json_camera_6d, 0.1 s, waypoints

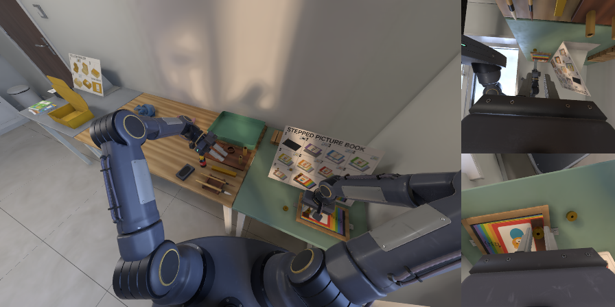R 349 257 691, 0 64 77, -88 -36 30, 24. L -36 12 712, 78 61 14, 44 -69 57, 24. Base. Head 4 50. Camera 1519, 0 -64 -77
{"right": {"position": [0.349, 0.257, 0.691], "rotation": [-0.474, 0.676, -0.565, -0.881, -0.363, 0.305], "gripper": 0.024}, "left": {"position": [-0.036, 0.012, 0.712], "rotation": [-0.447, 0.384, 0.808, 0.441, -0.691, 0.573], "gripper": 0.024}, "base": [0.000, 0.000, 0.000], "head": [0.071, 0.872]}

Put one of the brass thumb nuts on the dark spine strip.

{"right": {"position": [0.349, 0.258, 0.692], "rotation": [-0.828, 0.430, -0.359, -0.560, -0.634, 0.532], "gripper": 0.000}, "left": {"position": [-0.036, 0.012, 0.712], "rotation": [-0.445, 0.384, 0.809, 0.440, -0.693, 0.571], "gripper": 0.024}, "base": [-0.001, 0.000, -0.001], "head": [0.071, 0.872]}
